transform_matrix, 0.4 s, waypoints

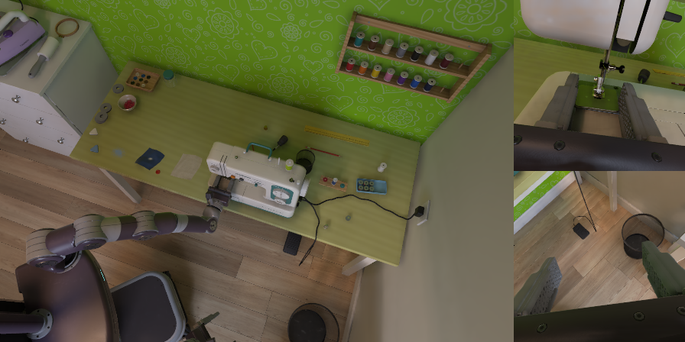R 460 -273 202, 70 10 -71, 14 -99 0, 94. L 703 266 105, 70 71 -3, 72 -70 0, 48. Base. Camera 574 -309 1464, 17 36 -92, 90 -43 -1
right matrix: 0.703 0.142 0.697 0.460 0.097 -0.990 0.103 -0.273 0.705 -0.005 -0.709 0.202; gripper: 0.094
left matrix: 0.019 0.715 0.699 0.703 0.020 -0.699 0.715 0.266 1.000 0.000 -0.027 0.105; gripper: 0.048
base: 0.000 0.000 0.000

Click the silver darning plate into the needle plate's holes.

right matrix: 0.703 0.142 0.697 0.461 0.098 -0.990 0.103 -0.273 0.705 -0.004 -0.710 0.202
left matrix: 0.024 0.714 0.700 0.708 0.024 -0.700 0.714 0.270 0.999 0.000 -0.034 0.102; gripper: 0.041
